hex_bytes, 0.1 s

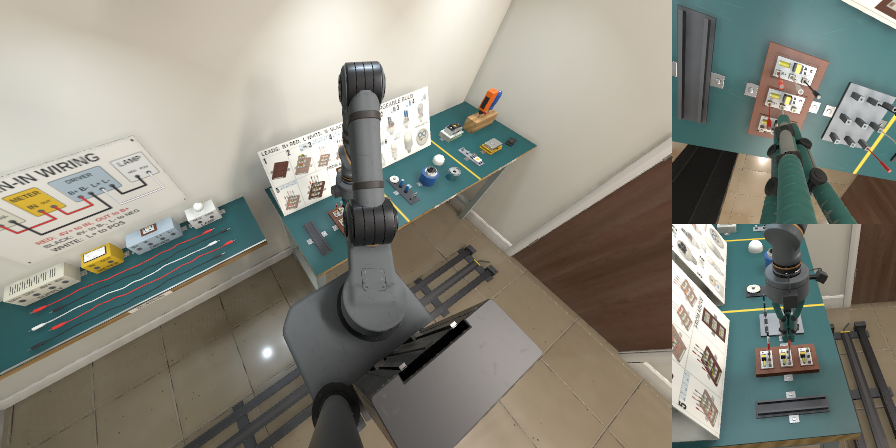R 50 794 557, 0 100 -1, -4 1 100, 4. Camera 892, 0 85 53, 100 0 0

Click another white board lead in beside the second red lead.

800800800800800800E36
